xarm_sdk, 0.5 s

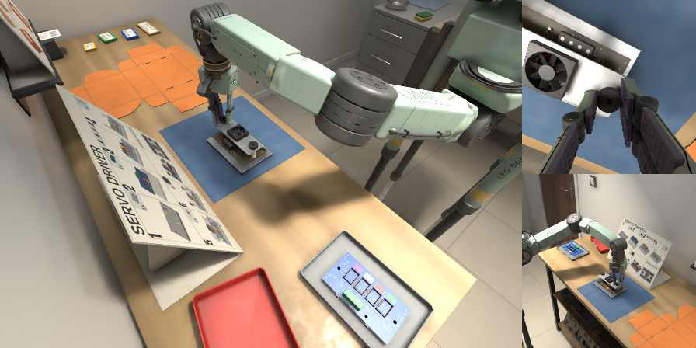R 598 -435 83, 1 1 -100, 50 -87 0, 24. Base. Camera 870 101 564, -38 -50 -78, -80 60 1
arm.set_servo_cartesian([598.4, -435.3, 83.5, -179.9, -0.5, 29.9])
arm.set_gripper_position(168)
base.move(0.0, 0.0, 0.0)

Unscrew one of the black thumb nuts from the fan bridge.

arm.set_servo_cartesian([597.6, -434.9, 84.5, -180.2, -0.4, 75.4])
arm.set_gripper_position(146)
